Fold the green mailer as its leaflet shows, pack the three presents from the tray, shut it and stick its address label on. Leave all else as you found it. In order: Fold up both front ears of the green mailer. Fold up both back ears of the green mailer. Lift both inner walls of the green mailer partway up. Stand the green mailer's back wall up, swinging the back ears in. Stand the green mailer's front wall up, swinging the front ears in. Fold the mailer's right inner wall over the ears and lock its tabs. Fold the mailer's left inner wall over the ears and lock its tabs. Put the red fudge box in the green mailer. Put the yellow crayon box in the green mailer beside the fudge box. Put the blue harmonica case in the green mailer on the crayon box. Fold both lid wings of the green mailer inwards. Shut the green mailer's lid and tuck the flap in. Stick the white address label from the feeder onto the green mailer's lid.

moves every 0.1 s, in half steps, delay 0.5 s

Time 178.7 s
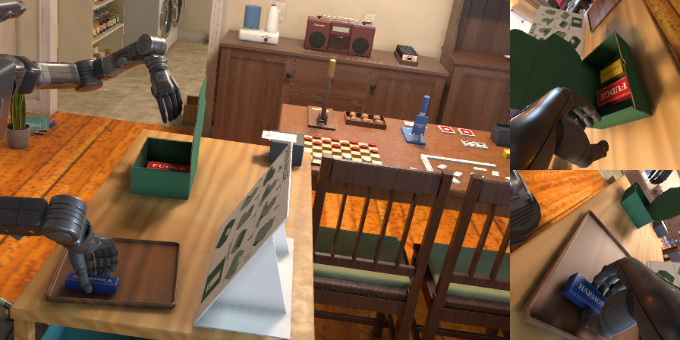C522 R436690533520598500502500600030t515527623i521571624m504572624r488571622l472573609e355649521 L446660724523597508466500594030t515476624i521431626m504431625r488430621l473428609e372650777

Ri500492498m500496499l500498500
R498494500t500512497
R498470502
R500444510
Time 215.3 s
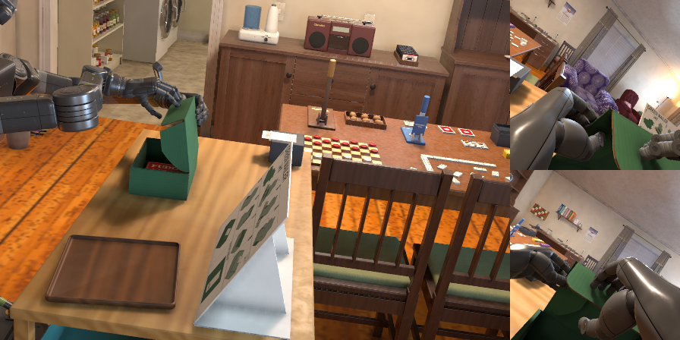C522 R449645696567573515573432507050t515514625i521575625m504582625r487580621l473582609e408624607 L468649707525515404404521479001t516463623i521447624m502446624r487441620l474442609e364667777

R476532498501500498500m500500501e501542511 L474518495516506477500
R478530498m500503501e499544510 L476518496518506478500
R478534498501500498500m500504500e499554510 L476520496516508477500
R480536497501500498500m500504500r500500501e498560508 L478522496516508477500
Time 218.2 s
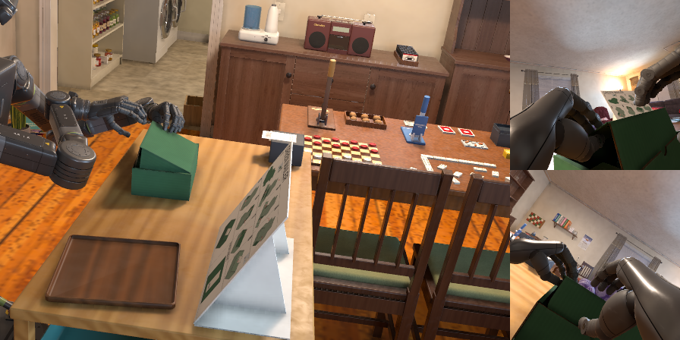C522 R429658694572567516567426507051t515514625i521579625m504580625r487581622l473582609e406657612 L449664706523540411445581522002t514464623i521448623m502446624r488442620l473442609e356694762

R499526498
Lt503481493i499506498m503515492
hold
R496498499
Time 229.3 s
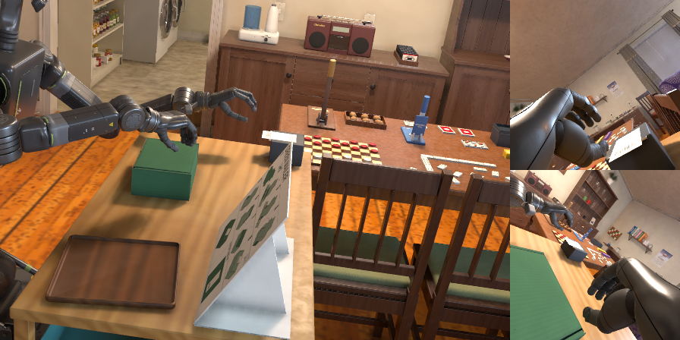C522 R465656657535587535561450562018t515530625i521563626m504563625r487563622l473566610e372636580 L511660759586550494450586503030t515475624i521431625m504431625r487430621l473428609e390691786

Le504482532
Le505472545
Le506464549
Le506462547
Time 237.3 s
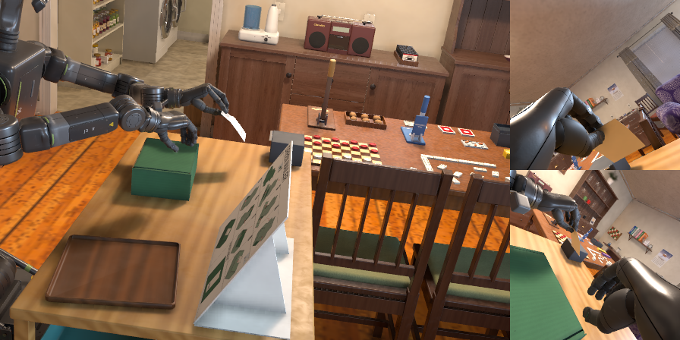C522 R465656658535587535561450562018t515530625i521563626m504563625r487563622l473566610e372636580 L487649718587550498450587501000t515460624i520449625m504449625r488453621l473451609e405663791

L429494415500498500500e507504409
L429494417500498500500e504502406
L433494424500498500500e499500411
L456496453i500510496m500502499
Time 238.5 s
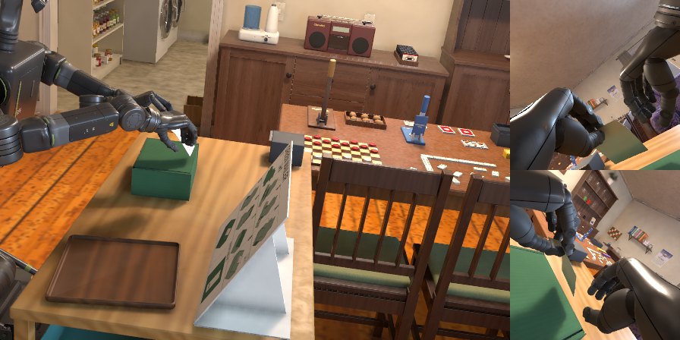C522 R465656658535587535561450562018t515530625i521563626m504563625r487563622l473566610e372636580 L455648679587550501450587500000t516460624i522450625m504448625r488453621l473451609e409666755

R499510543 L470542503e490518497
R500512548 L475534502
R499518549 L479530501
R500518548 L483524502
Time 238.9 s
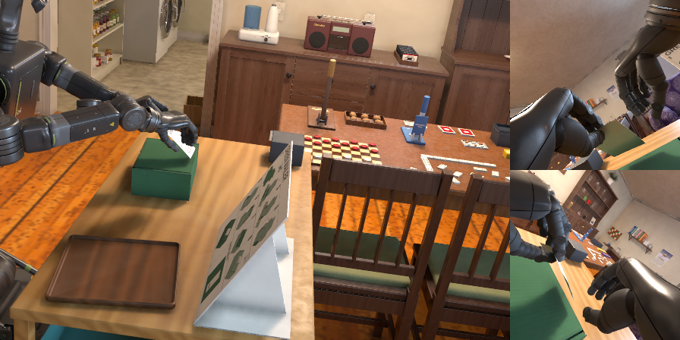C522 R465656659535587535561450562018t515530625i521563626m504563625r487563622l473566610e373636581 L451654679587550500450587500000t516460624i522450625m504448625r488453621l473451609e407671756

R499520543e523498516 L487520503
R500520539e521498516 L491518502e488522499
R499518535e519502515 L493516502e484526498
R500518531e517508515 L496512501e484524498
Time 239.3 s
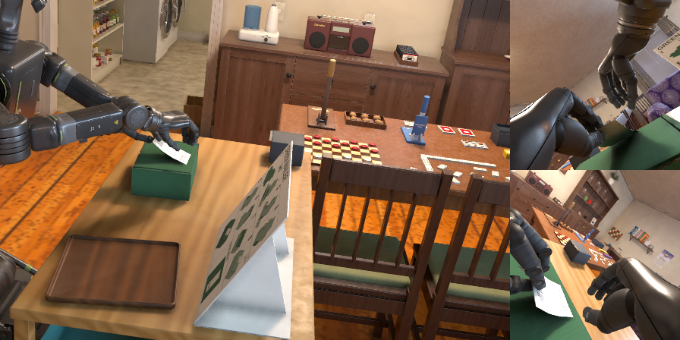C522 R466659668535587535561450562018t515530625i521563626m504563625r487563622l473566610e378636584 L446663679587550500450587500000t516460624i522450625m504448625r488453621l473451609e405675756

R499522527e512510509 L496510501
R499524518 L497508503
R499524512
R498522506
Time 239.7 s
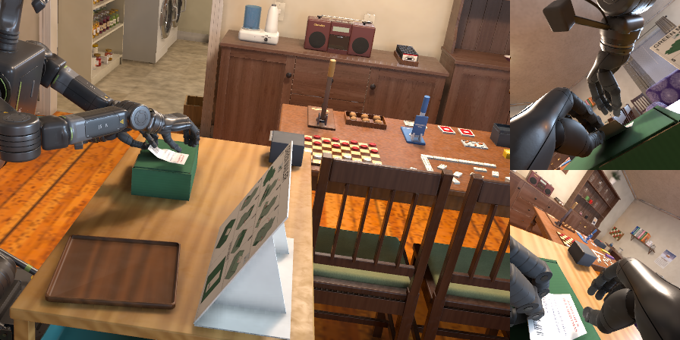C522 R466663675535587535561450562018t515530625i521563626m504563625r487563622l473566610e381636587 L444668679587550500450587500000t516460624i522450625m504448625r488453621l473451609e404678756

R498514501
R498508501500500500500
hold
Rt500495501
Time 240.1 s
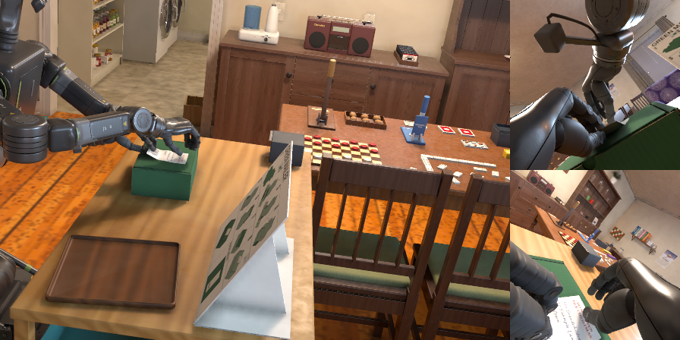C522 R466669681535587535561450562018t515530625i521563626m504563625r487563622l473566610e385638589 L443670679587550500450587500000t516461624i522450625m504448625r488451622l473451609e401681756

R499506502 Lt501492497i498507497
Rt500494501 L498496501t500497499i499502499m500501500
Rt500493502 L498492501t500501500i500499500m500499500r500499500l500499500
L498490501t500501500i501499500m500498500r500498500l500498500
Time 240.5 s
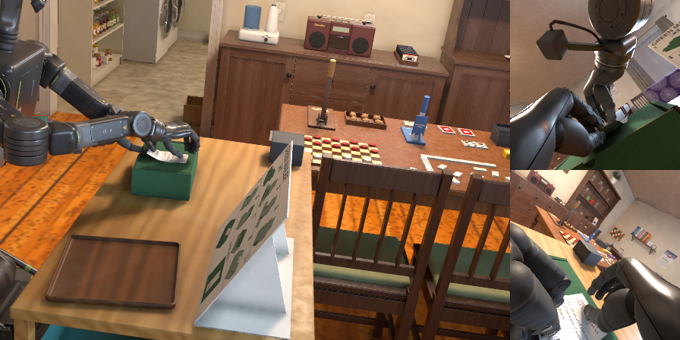C522 R466670681535586536561450561015t515534624i521563626m504563625r487563622l473566610e385639589 L443670679587550500450587500000t516461624i522450625m504449625r488452621l473451609e401681756

Rt500492502 L498492501t500502500i501498500m500498500r500497500l500497500
Rt500492502 L498492501t500503500i501498500m500497500r500497500l500497500
Rt500491502 L498492501t500506500i500493500m500493500r500493500l499493500
L498492501t500513500i500486501m500488500r500487500l499483500
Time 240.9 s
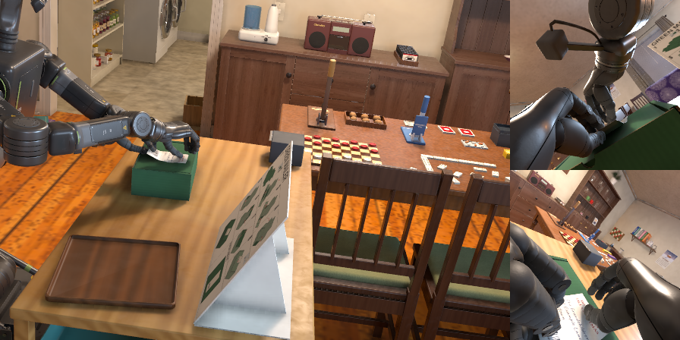C522 R466670681535586536561450561015t515533623i521563626m504563625r487563622l473566610e385639589 L443670679587550500450587500000t516461624i521449625m504448625r488452621l473451609e402681756

Rt500490502 L498492501t500518499i499486500m500488500r500483501
L496490501t499517499i499488500m500489500r500488500l500489500
Rt500490502 L494490500t499513498m500494500r500492500l501493500
L493492502t499510499
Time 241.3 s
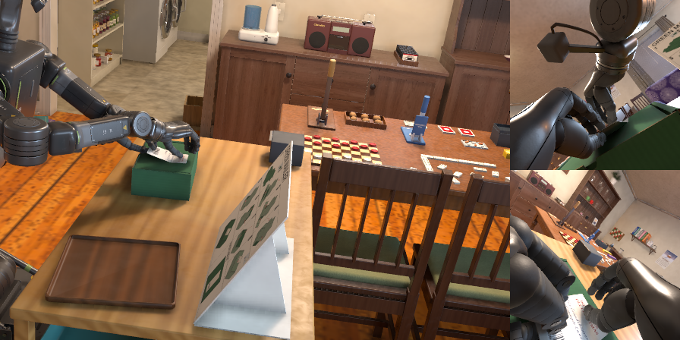C522 R466670681535586536561450561015t515533624i521563626m504563625r487563622l473566610e385639589 L443669679587550500450587500003t516464624i522447625m504445625r488449621l473448609e402681756

Rt498490501 L493492502t499508500l500497500
Lt499506501
Rt497490501
L498498501t499502501
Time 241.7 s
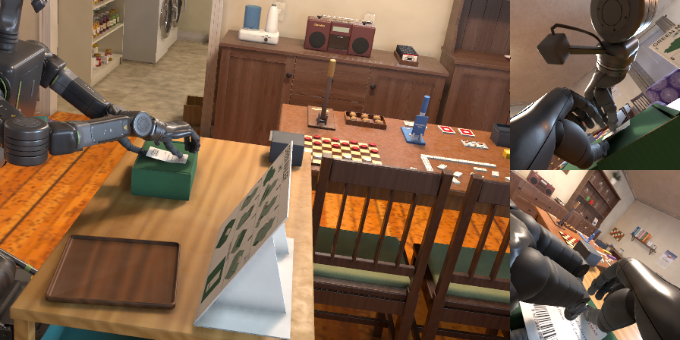C522 R466670681535586536561449561016t516532624i521563626m504563625r487563622l473566610e385639589 L444668679587550501450587500030t516478624i522433626m504433625r488433622l472432609e402681756

Rt497490502 Lt499501501
Rt497490502 L498498501t499499501
L481494508e492514498
Rt496490502 L465486516t500498500e482528499
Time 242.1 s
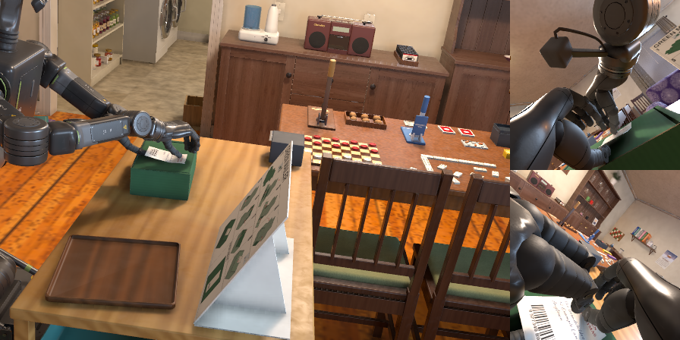C522 R466670681535586536561450561017t517531624i521563626m504563625r487563622l473566610e385639589 L443667679587550500450587500040t515484623i521429626m504430625r488430621l472427609e402680756

L463482530t501495500e479534511
L473480547500502500500t501494500e479530532
Rt496489502 L491480572500506500500
L510478589500512500500t500497500
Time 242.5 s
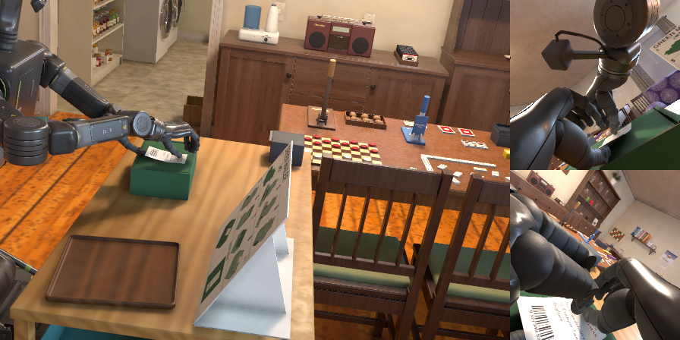C522 R466670681535586536561449561017t516531624i521563626m504563625r487563622l473566610e385639589 L442667679586550500450586500039t514484625i521429626m504430625r488430621l472427609e402681755

L528478598500516500500e498484632
Rt496489501 L538476599500520500500e491470644
L543474596498522499500e479458652
Rt496489501 L545474597498524499500e464448652
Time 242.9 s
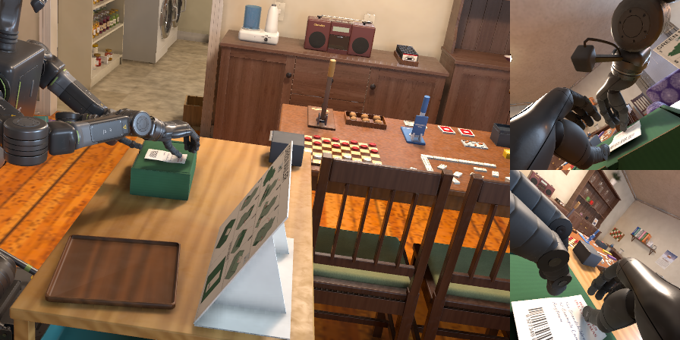C522 R466670681535586536561449561017t516531624i521563626m504563625r487563622l473566610e385639589 L436663686586551499450586501034t515479625i521429626m504430625r488430621l472427609e398687762

Rt495489501 L547474597501524498500e448438650
L542476590500522500500e441438629
L526482557500514500500e458456580
L507494520
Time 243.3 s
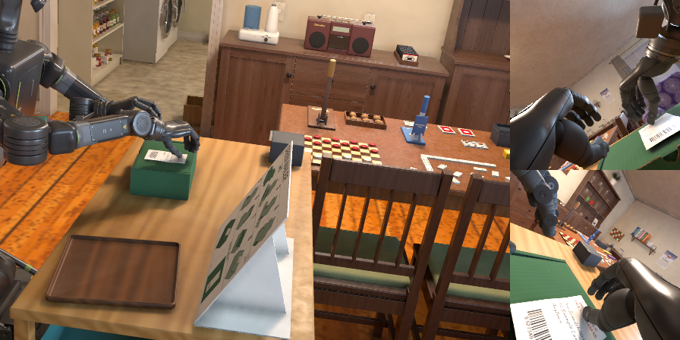C522 R466669681535586536561449561018t515531625i521563626m504563625r487563622l473566610e385639589 L441660703586551490450586506033t515477625i521429626m504430625r488430621l472427609e397684783

L500498500
Rt497490501
hold
hold
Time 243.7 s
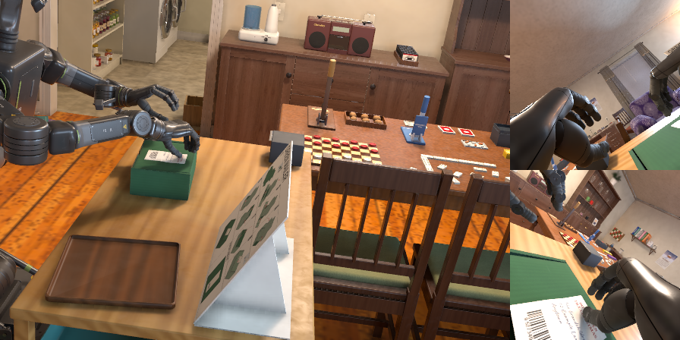C522 R466669682535586536561449561018t515530624i521563626m504563625r487563622l473566610e385639589 L451654724583550475452586515033t515477625i521429626m504430625r488430621l472427609e386670816

L499498498
hold
L501500498
hold
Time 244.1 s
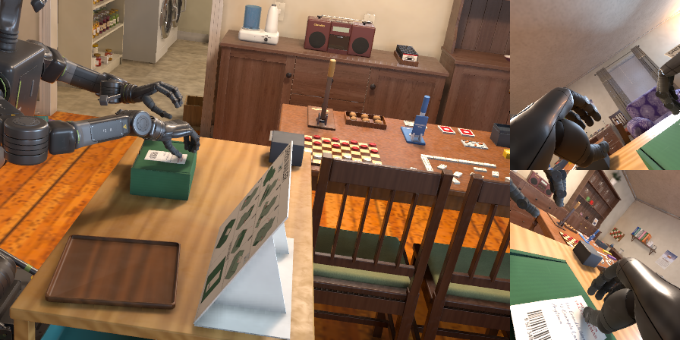C522 R466670682535586536561449561018t515530624i521563626m504563625r487563622l473566610e385639589 L451654725582550474452586515033t515477625i521429626m504430625r488430621l472427609e385670817

hold
Rt497489502 L498498499
R501504496
R499490496
R493480496
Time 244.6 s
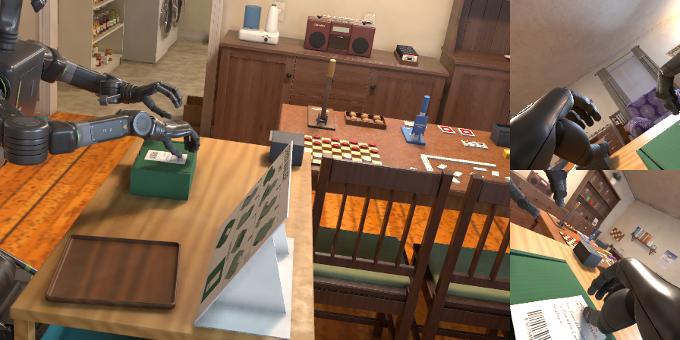C522 R466670682535586536561449561018t515530624i521563626m504563625r487563622l473566610e385639589 L452654724582550474452586515033t515477625i521429626m504430625r488430621l472427609e385670816

R480476497
R465480499t500501500
R454492500t502508499
R458504501t503509499
R473514501t502507499
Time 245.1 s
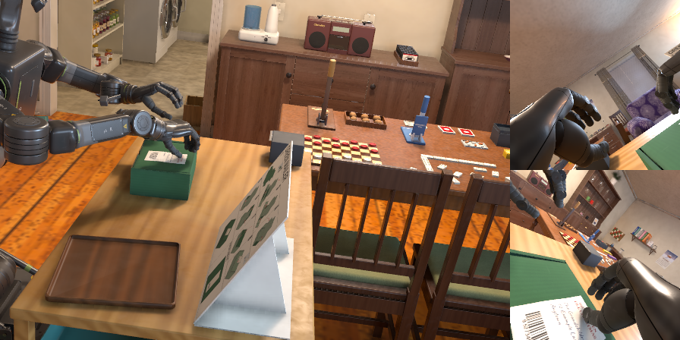C522 R466669681535587536561450561024t513525625i521563626m504563625r487563622l473566610e384638589 L452654724582551474452586515033t515477625i521429626m504430625r488430621l472427609e385670816

R487520501
R494526500
R498520501
hold
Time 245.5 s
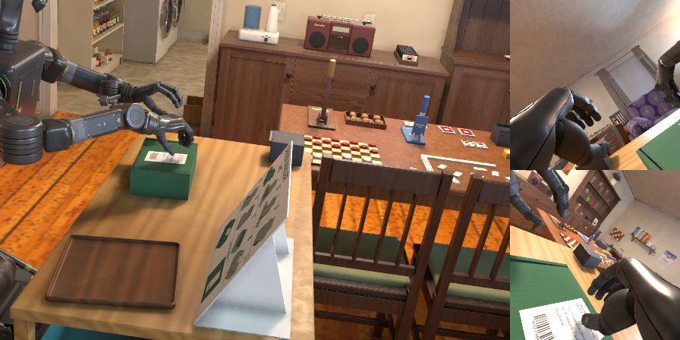C522 R460666681535587536561450561025t513523626i521563626m504563625r487563622l473566610e381638586 L452654724582550474452586515033t515477625i521429626m504430625r488430621l472427609e386670816

R499508502
Rt501496501
R499500502t501495501
R499484502e502486501
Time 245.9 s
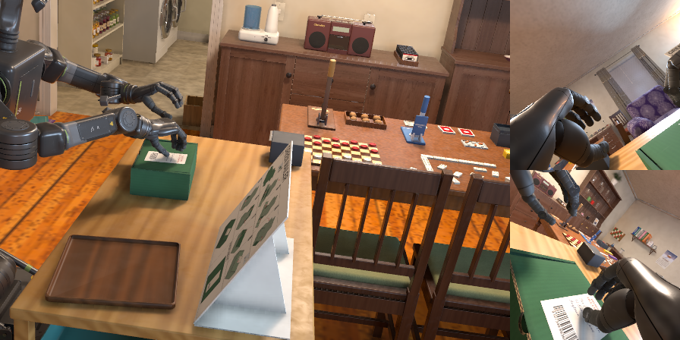C522 R457670681535586536561450561016t515532624i521563626m504563625r487563622l473566610e379641585 L452654724582550474452586515033t515477625i521429626m504430625r488430621l472427609e385670816

R493474502t501494501e499482498
R481470501t500497500
R467482500t500501500
R459492499
R461506500
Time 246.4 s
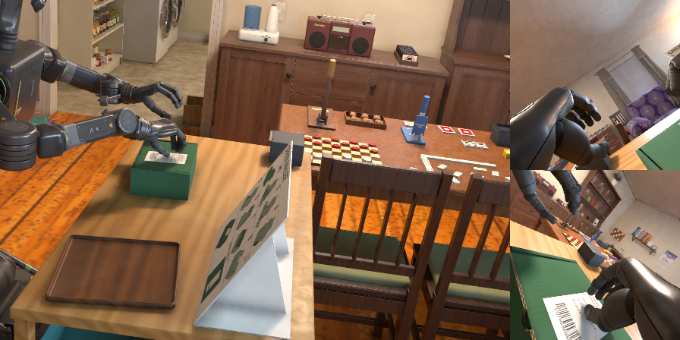C522 R457670681535586536561450561015t515534624i521563626m504563625r487563622l473566610e379641585 L452654724582550474452586515033t515477625i521429626m504430625r488430621l472427609e385670816

R473512501
R485520502
R494524500
R498520499
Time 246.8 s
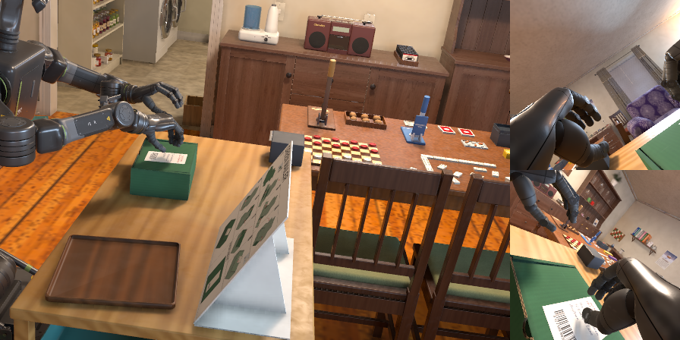C522 R452666681535587536561450562019t515529625i521563626m504563625r487563622l473566610e377638583 L452654724582550474452586515033t515477625i521429626m504430625r488430621l472427609e386670816

hold
R499506502t499498500
hold
R499496502t499496501
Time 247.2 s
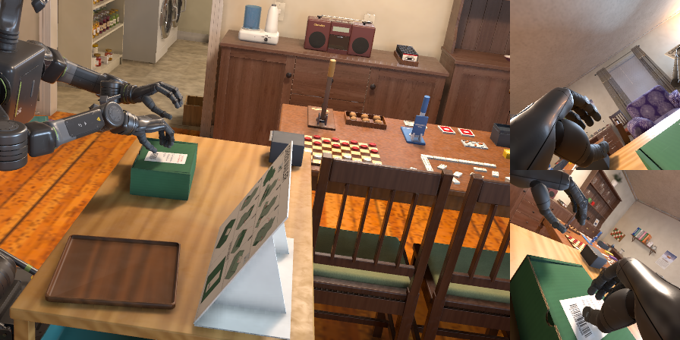C522 R448668681535586536561450561018t516530625i521563626m504563625r487563622l473566610e375640582 L452654724582550474452586515033t515477625i521429626m504430625r488430621l472427609e386670816

R500482500t499495501
R497466495t499495501
R494454484t500499500
R490452466t500501500
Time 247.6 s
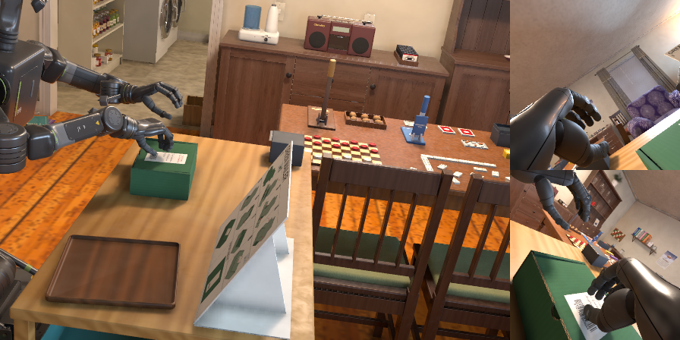C522 R447671681535586536561450561015t516533624i521563626m504563625r487563622l473566610e375641582 L452654724582550474452586515033t515477625i521429626m504430625r488430621l472427609e386670816

R487450447
R483448429
R482446421e433482470
R482446419e434486474
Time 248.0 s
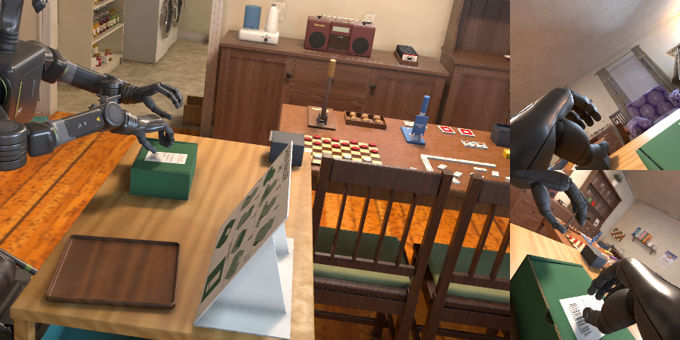C522 R447665680535587536561450561020t515529625i521563626m504563625r487563622l473566610e374639581 L452654724582550474452586515033t515477625i521429626m504430625r488430621l472427609e386670816

R482446419
R485458440
R491478471
hold
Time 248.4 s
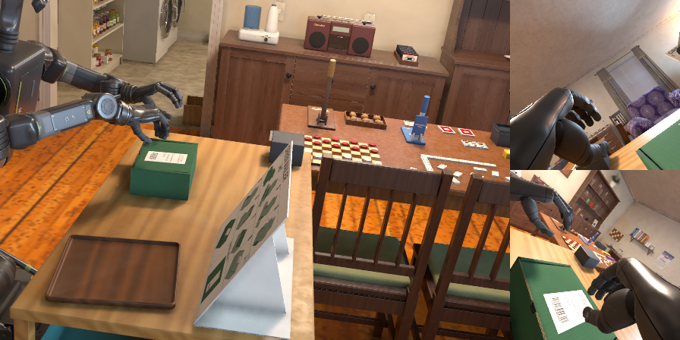C522 R445656668535587536561450561018t515530624i521563626m504563625r487563622l473566610e366635577 L452654724582550474452586515033t515477625i521429626m504430625r488430621l472427609e386670816

hold
hold
hold
hold
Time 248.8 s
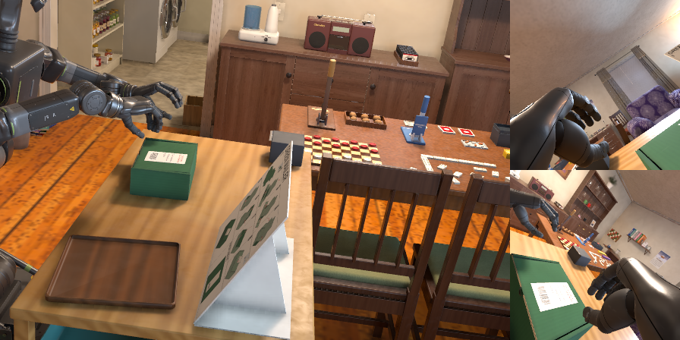C522 R442647653535586536561450561018t515530624i521563626m504563625r487563622l473566610e353634572 L452654724582550474452586515033t515477625i521429626m504430625r488430621l472427609e385670816

hold
hold
hold
hold
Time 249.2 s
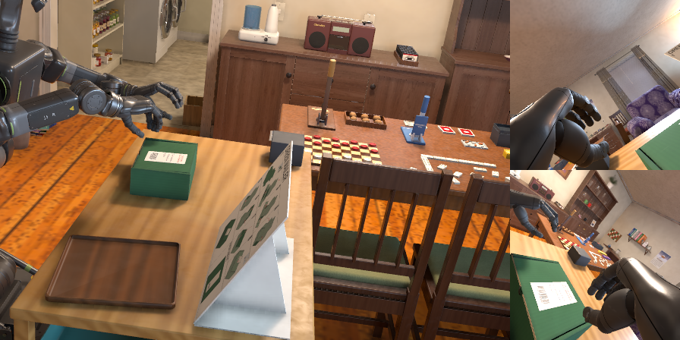C522 R442647653535587536561450562018t515530624i521563626m504563625r487563622l473566610e353634572 L452654724582551474452586515033t515477625i521429626m504430625r488430621l472427609e385670816

hold
hold
hold
hold
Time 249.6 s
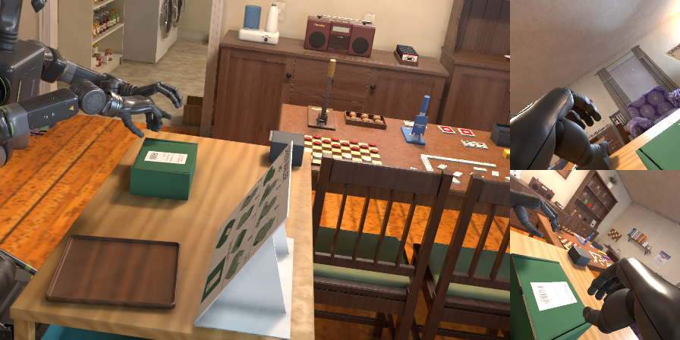C522 R442647653535587536561450561018t515530624i521563626m504563625r487563622l473566610e353634572 L452654724582550474452586515033t515477625i521429626m504430625r488430621l472427609e385670816

hold
hold
hold
hold
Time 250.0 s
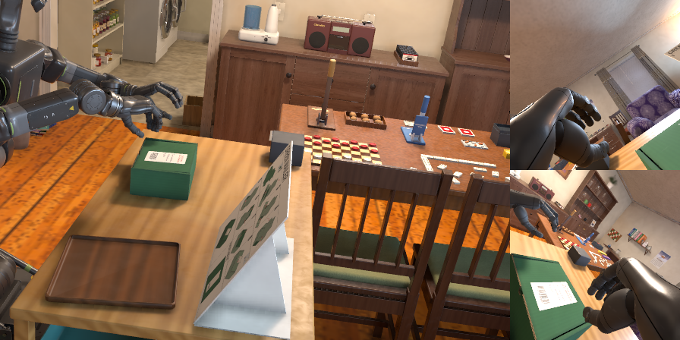C522 R442647653535587536561450561018t515530624i521563626m504563625r487563622l473566610e353634572 L452654724582550474452586515033t515477625i521429626m504430625r488430621l472427609e385670816

done
